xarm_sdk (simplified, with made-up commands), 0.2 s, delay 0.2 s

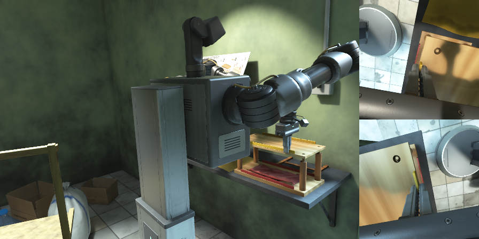R 458 -100 997, 1 0 -100, -100 -5 -1, 4. L 445 137 996, 1 0 -100, 100 5 1, 4. Base. Camera -519 -729 1368, 55 81 -19, 82 -57 -6
right.set_servo_cartesian([457.8, -100.4, 996.6, -179.5, 0.1, -86.9])
right.set_gripper_position(29)
left.set_servo_cartesian([445.1, 136.8, 995.7, 179.6, 0.2, 93.0])
left.set_gripper_position(29)
base.move(0.0, 0.0, 0.0)

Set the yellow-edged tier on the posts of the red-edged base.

right.set_servo_cartesian([457.2, -100.0, 993.6, -179.0, 0.3, -86.9])
right.set_gripper_position(0)
left.set_servo_cartesian([444.4, 137.2, 992.0, 179.2, 0.1, 93.0])
left.set_gripper_position(0)
